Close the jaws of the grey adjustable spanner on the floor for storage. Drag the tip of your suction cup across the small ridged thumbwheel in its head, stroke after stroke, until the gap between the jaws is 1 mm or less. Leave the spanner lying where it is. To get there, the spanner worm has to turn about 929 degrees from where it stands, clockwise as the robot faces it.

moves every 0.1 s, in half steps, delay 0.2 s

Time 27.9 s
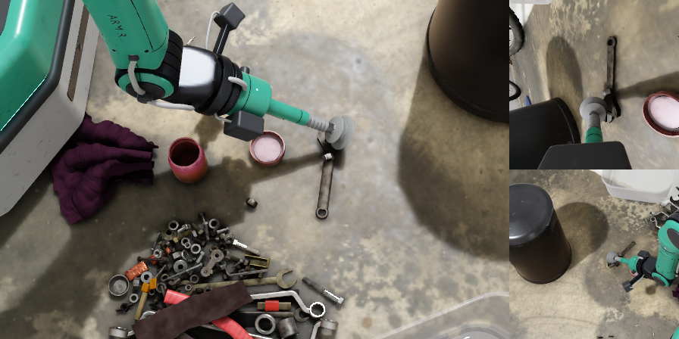C571 R521716337579561494439579505040e453598345

R471492486
R461470499
R473472510
R496488514
R515522511
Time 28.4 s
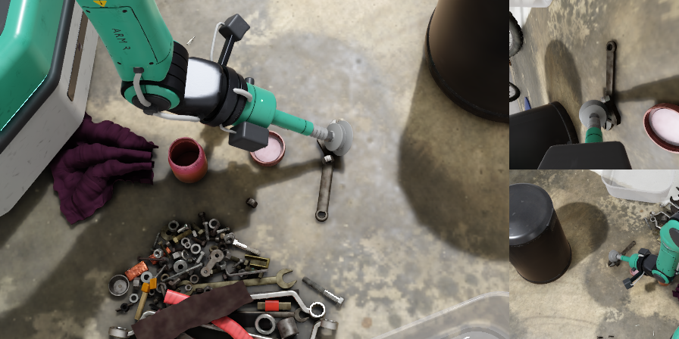C571 R518715335578562494438578505040e453594343

R528542502
R516538490
R495520482
R472492485
R461470497
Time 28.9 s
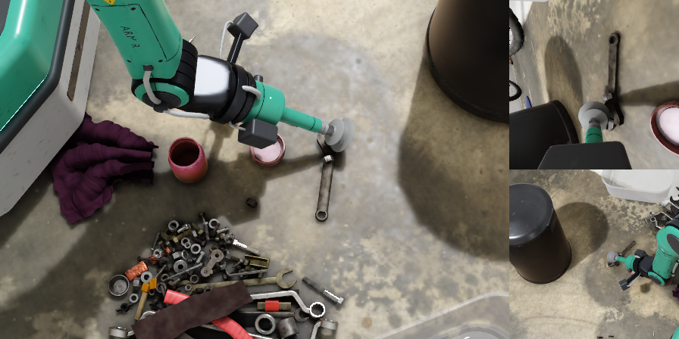C571 R523718335579561493440580504040e453599344

R473470510
R496488514
R515522511
R526544501
R516536490
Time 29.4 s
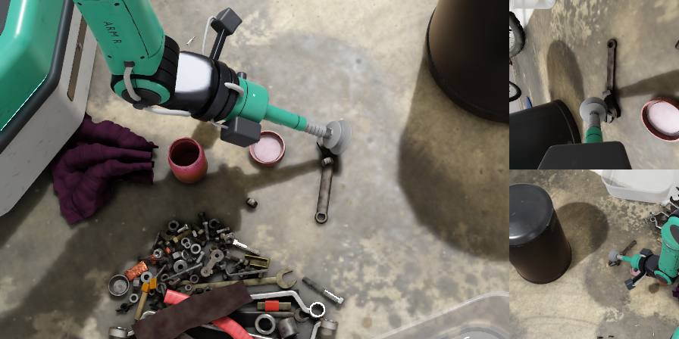C571 R518715335578562494438579505040e453595344

R493518481
R474492486
R461470497
R476470513
R499486517
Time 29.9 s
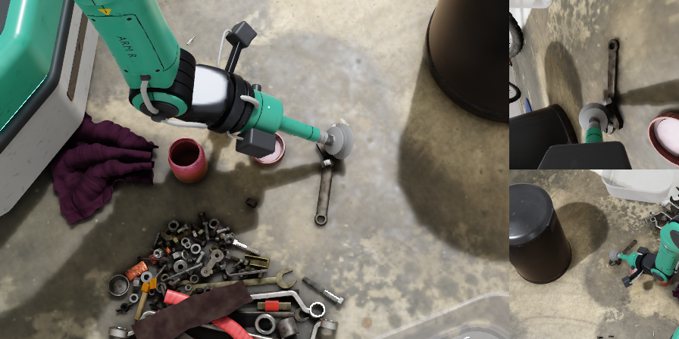C571 R520717333578562494438578505040e452595342

R510508516
R514518509
R510514511
R504508520
R501504527
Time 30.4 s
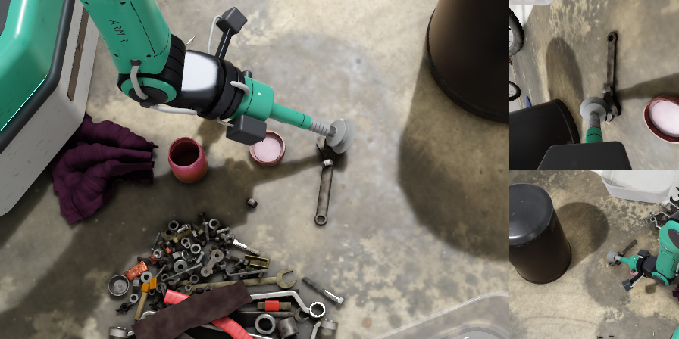C571 R520716336579561493439579505040e453596345

R498500528
R492490518
R486478507
R488464492e510462489
R496456485
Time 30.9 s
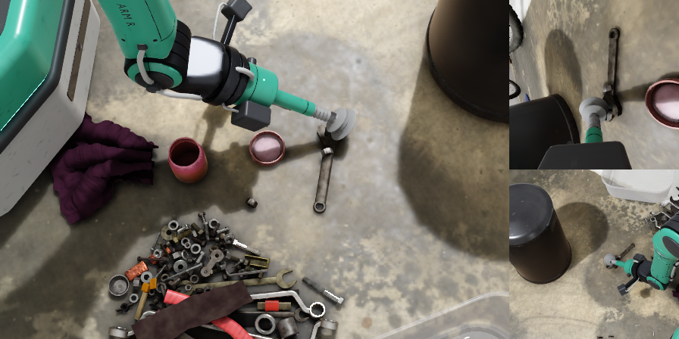C571 R520715341578562494438579505040e454594348

R501468489
R500488496
hold
hold
R497518501
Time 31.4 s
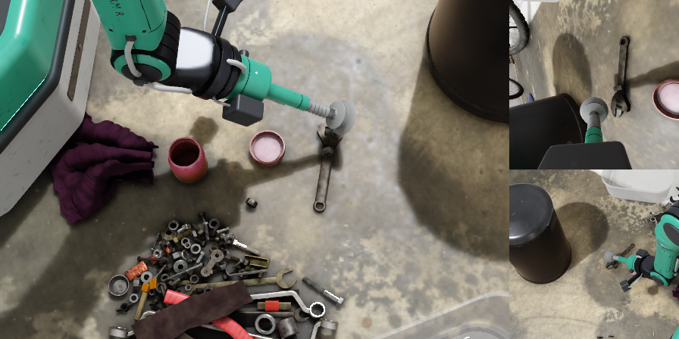C571 R519709339578562494439579505040e455588346

R499538502
R511554501
R525554498
R516538490
R494520484
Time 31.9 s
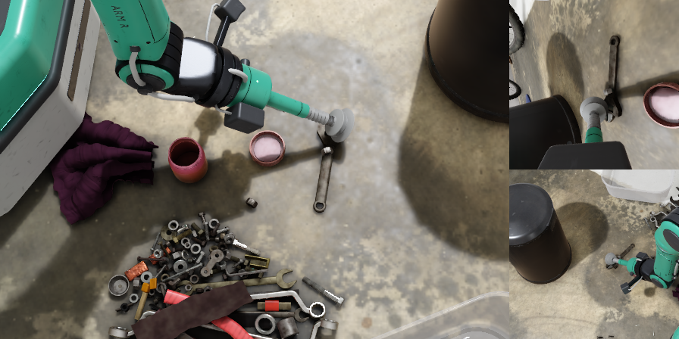C571 R521716339579561494439579505040e454598347

R471492486
R461470499
R476470509
R499488513
R515522511
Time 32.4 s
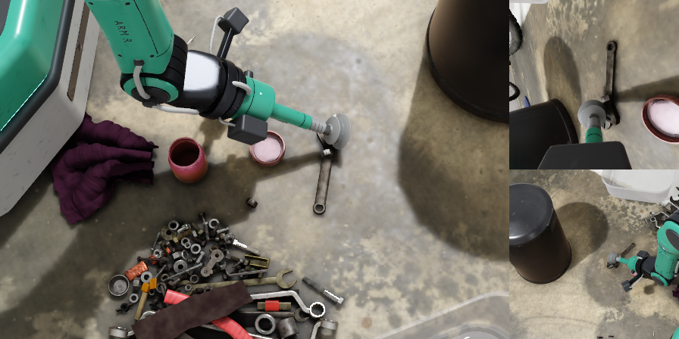C571 R518715337578562494438578505040e454593344

R527542504
R516536490
R493518481
R472492485
R462468500
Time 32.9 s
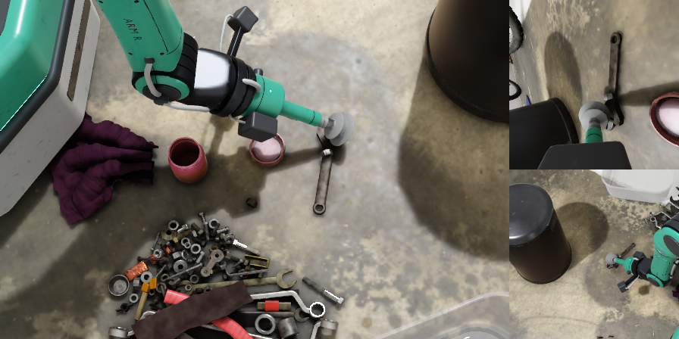C571 R523718337579561493439579504040e454599345

R473470510
R496488514
R515522509
R528544502
R516536490
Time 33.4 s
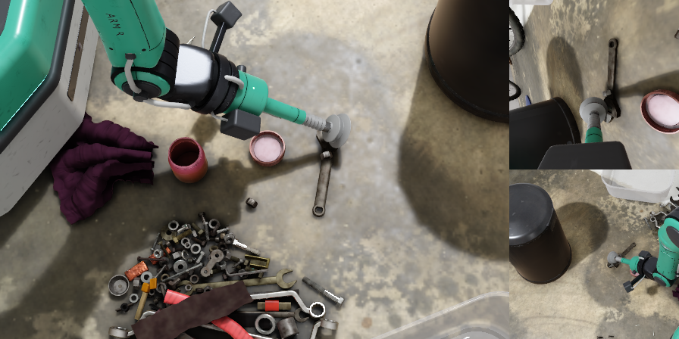C571 R518715338578562494438579505040e454595345

R493518481
R471492486
R461470499
R474470508
R499488513
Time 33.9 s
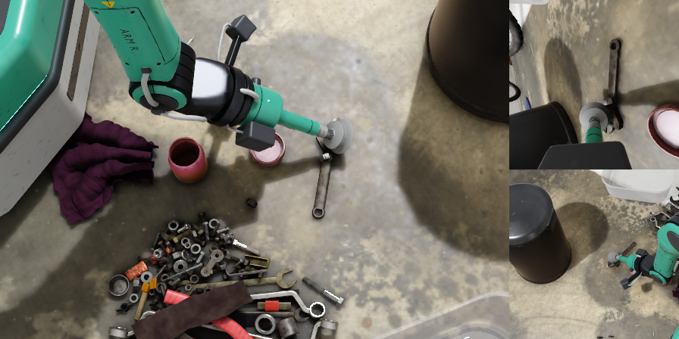C571 R520716335578562494438578505040e453595343

R517522510
R526544501
R516536490
R492518483
R471492486
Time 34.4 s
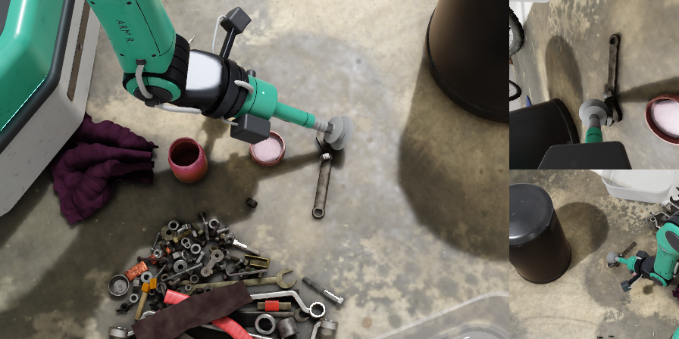C571 R523718336579561494439579504040e454599345

R461470499
R475472511
R498488514
R515522509
R526542501
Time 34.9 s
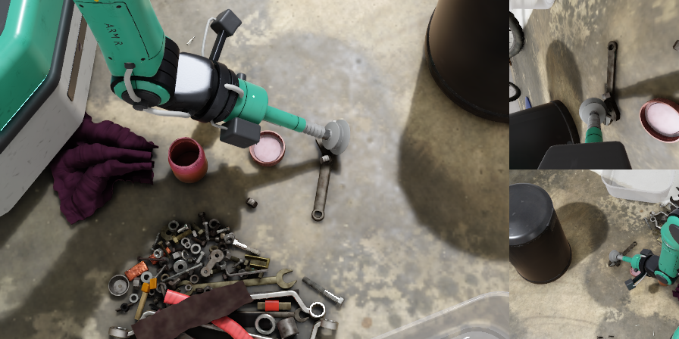C571 R518714335578562494438579505040e453593344

R514536489
R495520482
R474492486
R461470497
R473470510
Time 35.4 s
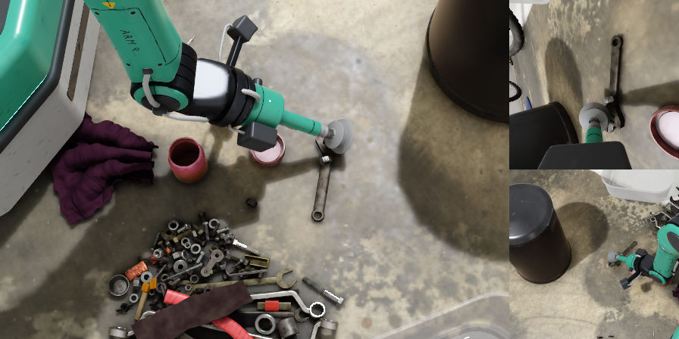C571 R522718333579561493439579505040e453597342

R496488514
R515522511
R526544501
R516536490
R493518481
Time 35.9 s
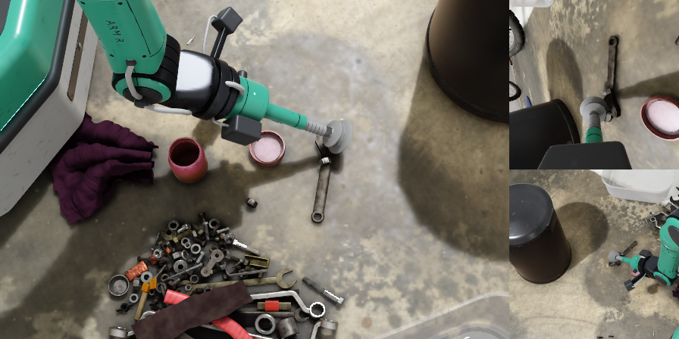C571 R520716335579561494439579505040e453598344

R472492485
R461470497
R476470513
R500486520
R510508516
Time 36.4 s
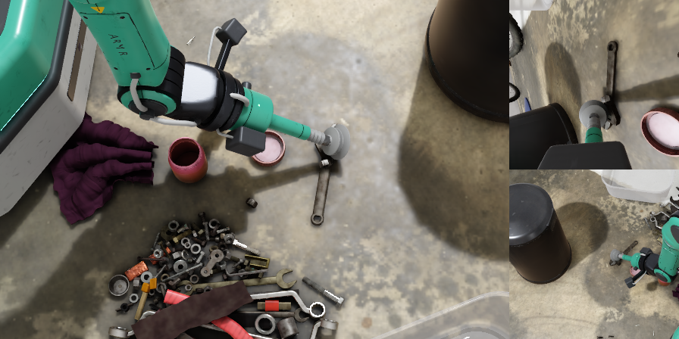C571 R517715333578562494438578505040e453593342

R515520507
R511514510
R504506520
R500502529
R500500529
